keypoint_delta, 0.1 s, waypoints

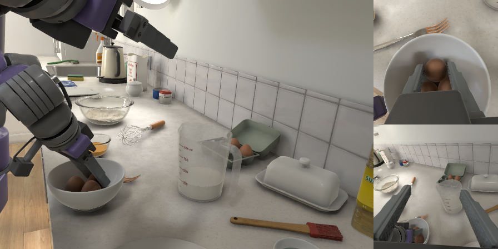R -59 11 382, 31 27 91, 86 33 -39, 80. L -169 306 554, 23 82 52, 85 9 -51, 38. Camera 359, 2 31 95, 100 -6 0

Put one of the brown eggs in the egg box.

R500500500 L501492501495500503503500498
